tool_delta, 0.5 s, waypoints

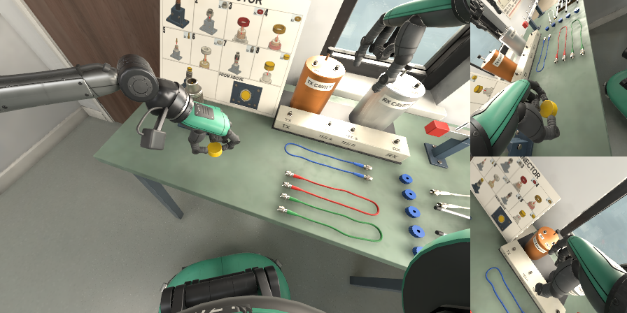R 268 191 325, -1 100 1, -9 -1 100, 45, tips 15 6 124, 15 87 125, 6 44 74, -10 40 66, -22 39 59. L -33 361 244, 0 100 0, -98 0 -19, 18, tips 18 -24 107, 17 -68 108, 6 -45 63, -10 -42 56, -22 -41 51. Base. Camera 420, 4 84 54, 100 -4 0

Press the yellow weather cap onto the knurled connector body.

R500500500500500500499t500500500i500500500m500499500r500500500l501500499 L434514422500500501485t500492497i501510496m500500500r500500500l501501500 B500500500
